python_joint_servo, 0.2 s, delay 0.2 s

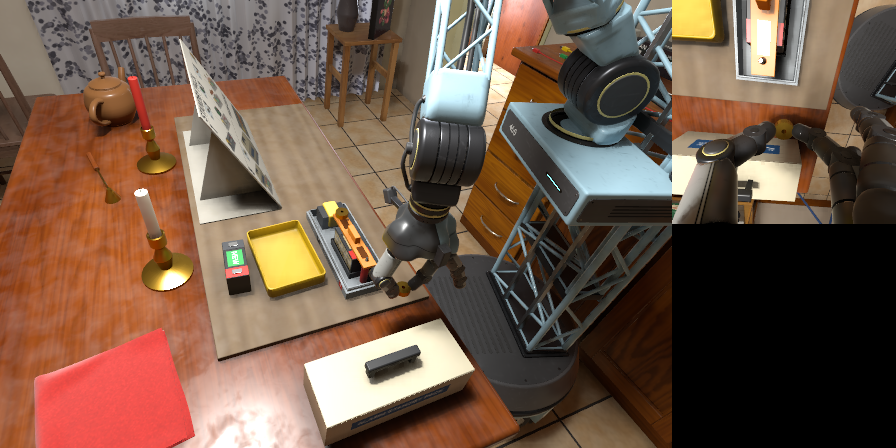R joints 3 39 47 124 -49 39 -120, 490 312 97, 1 -1 -100, -94 -34 0, 20, tips 0 -23 175, 30 95 176, 0 21 178, -30 102 174. Torso joints 470. Camera 681 741 648, -10 -72 -68, -100 7 7
arm.servo_j([0.045, 0.685, 0.828, 2.157, -0.863, 0.673, -2.097])
arm.gripper.move(0.020)
arm.move_thumb(0.000, -0.023, 0.175)
arm.move_index(0.030, 0.095, 0.176)
arm.move_middle(0.000, 0.021, 0.178)
arm.move_ring(-0.030, 0.102, 0.174)
torso.move(0.470)

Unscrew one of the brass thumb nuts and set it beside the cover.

arm.servo_j([-0.133, 0.763, 0.675, 2.163, -0.982, 0.548, -1.843])
arm.gripper.move(0.005)
arm.move_thumb(0.000, -0.010, 0.171)
arm.move_middle(0.000, 0.000, 0.170)
arm.move_ring(-0.030, 0.101, 0.174)
